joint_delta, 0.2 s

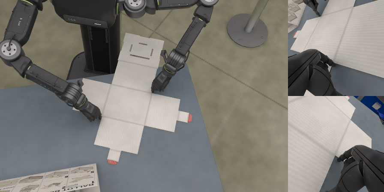R joints 79 11 -97 84 84 -54 -7, 473 90 19, -4 -19 -98, 17 97 -19, 52, tips 13 -4 104, 12 86 105, 5 36 63, -8 34 56, -18 33 50. L joints 70 112 -102 134 83 -37 -20, 268 375 19, -14 12 -98, -77 61 19, 51, tips 13 4 104, 12 -82 106, 5 -36 63, -8 -34 56, -18 -33 50. Torso joints 667. Base. Camera 1067 343 1489, -44 -2 -90, -16 98 6

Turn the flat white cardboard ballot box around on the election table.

R494459516393529488443501t501499500i500501500m500500500r500500500l501500499 L494468504522476491506501t500500500i502499500m500500500r500499500l500500500 B500500500
